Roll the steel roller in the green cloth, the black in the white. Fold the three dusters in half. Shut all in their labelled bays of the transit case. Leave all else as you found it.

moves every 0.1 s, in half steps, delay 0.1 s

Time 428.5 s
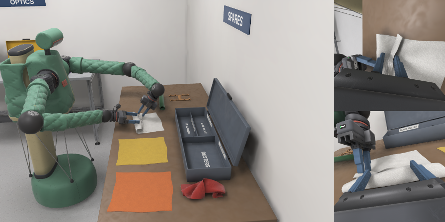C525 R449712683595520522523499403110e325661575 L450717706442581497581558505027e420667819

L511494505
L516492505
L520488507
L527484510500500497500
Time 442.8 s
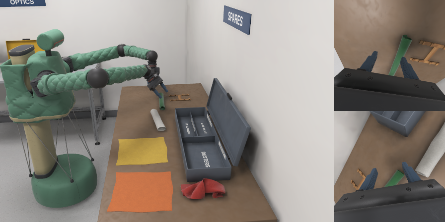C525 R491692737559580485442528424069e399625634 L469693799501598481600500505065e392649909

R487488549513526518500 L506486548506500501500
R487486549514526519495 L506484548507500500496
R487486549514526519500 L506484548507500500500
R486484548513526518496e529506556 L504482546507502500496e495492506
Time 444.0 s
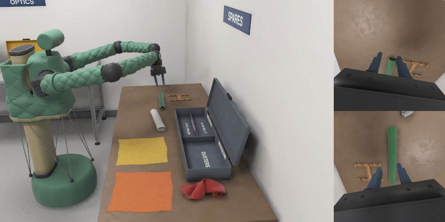C525 R484685770512599492403510479041e414626664 L473685830500600495600500504041e382643920

R486488545513524518500 L504484542507500500500e498496501
R488488538511520515500 L503486535506502501500e502492496
R493488528509514508500 L502488523
R495492516506508505500 L499492513503500500500
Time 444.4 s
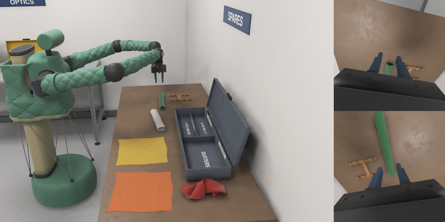C525 R482683778502600498400501494038e416628669 L474683838500600499600500503038e380642922

L498494504
hold
hold
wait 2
R498496497 L499496496
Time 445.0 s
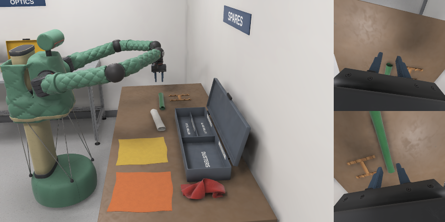C525 R482683780500600500400500496038e417629670 L474683839500600500600500504038e379641922

L498496494
R499498496
R498498497
hold
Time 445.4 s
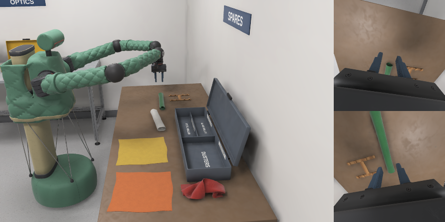C525 R482683780500600500400500496038e417629670 L474682838500600500600500504038e380641922

hold
B500498500
B499493500
B498487500
B498481500
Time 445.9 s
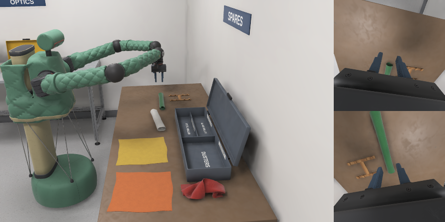C525 R482683779500600500400500496038e416629669 L474683838500600499600500504038e380641921

B497476500
B496470501
B496465501
B496460500
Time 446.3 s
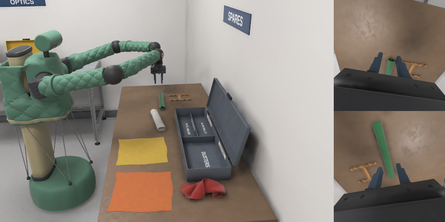C525 R481683769500600500400500496038e415629659 L473683828500600500600500504038e379641911

B495455500
B494450501
B493447501
B492441500
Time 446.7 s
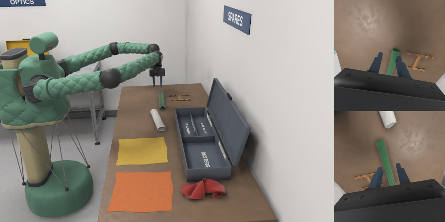C525 R479683751500600500400500496038e414629641 L472682810500600500600500504038e377641893

B492437500
B492434500
B492433500
B492429501
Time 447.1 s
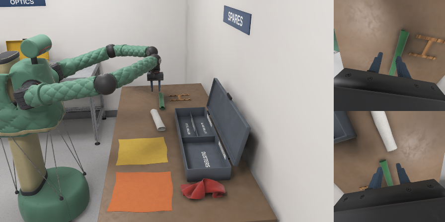C525 R477682725500600500400500495038e412629615 L469682784500600500600500504038e375641867

B492428501
B491427500
B490424500
B491424501
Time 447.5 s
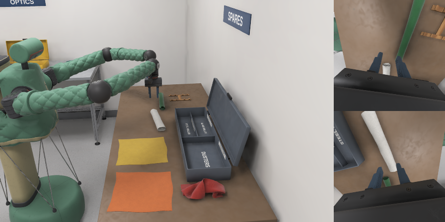C525 R475683696500600500400500495038e410629586 L467683755500600500600500504038e372641837

B491422501
B491424501
B490423500
B491423501
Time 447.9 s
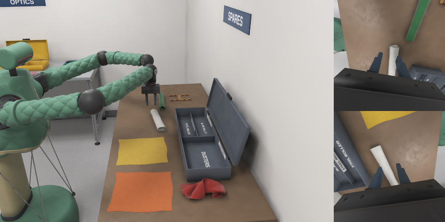C525 R472683660500600500400500495038e407629546 L464683719500600500600500504038e368641797

B491426501
B491426501
B492430500
B492432500
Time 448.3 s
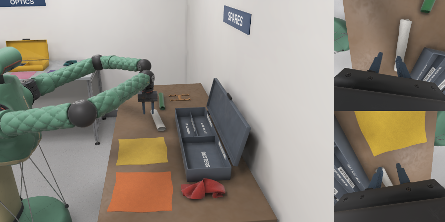C525 R469683633500600500400500495038e406629523 L462682692500600500600500505038e366641775

B492434500
B492439501
B493443501
B493446500
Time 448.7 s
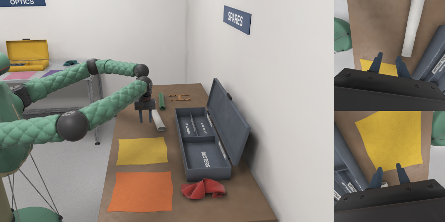C525 R468683606500600500400500495038e404629496 L460682665500600500600500505038e364641747

B494451500
B495455501
B496460501
B496466500
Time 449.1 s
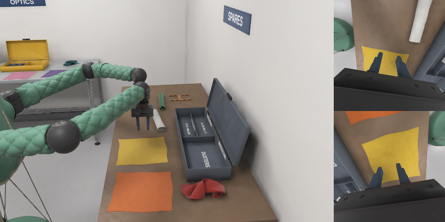C525 R466683585500600500400500494038e403629475 L458683644500600500600500505038e362641726

B496470500
B497476500
B498482500
B499487500
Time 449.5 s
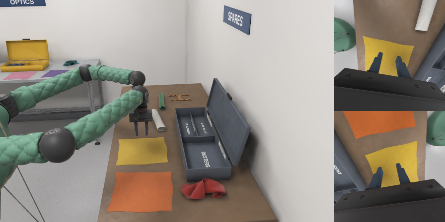C525 R465683572500600500400500494038e402629462 L457682631500600500600500505038e361641714

B499493500
hold
hold
hold
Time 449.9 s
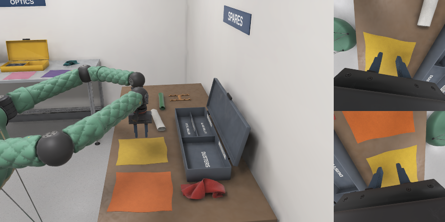C525 R465683569500600500400500494038e401629459 L457683628500600500600500505038e361641710

hold
hold
hold
hold
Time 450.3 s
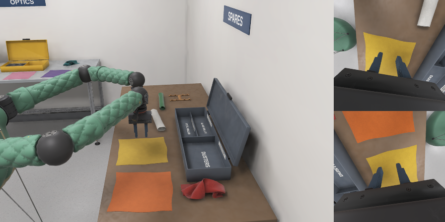C525 R465683569500600500400500494038e401629459 L457682628500600500600500505038e361641710

hold
R497510500 L497510500
R496526498500498500497 L499526498500498500497
R496552498 L499550498
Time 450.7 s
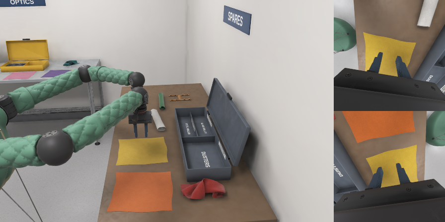C525 R465683569500600500400500494038e401629459 L457683628500600500600500505038e361642710

R496570501500496500500e513546511 L499570498500496500500
R494586502500496500500e513550511 L498586501500496500500
R494588505502494499500e512552509 L498588501500496500500
R494588502e512552513 L497586500500496500500
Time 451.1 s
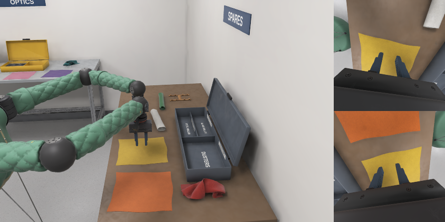C525 R464698570500600500400500492035e403636458 L457697628500600500600500508035e361648711

R496582501500496500500 L497580500502496499500
R494568499 L497570500502496499500e510534493
R494556499500498500500 L500556500e508528494
R497536500 L499538498e510522490
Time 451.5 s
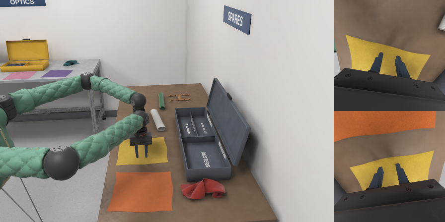C525 R464716570500600500401500489035e404645459 L457715629500600500599500510035e361655712

R497522500 L499522498e510514490
R498514497 L497512500
R500502497 L499500498
R499504498 L498502497
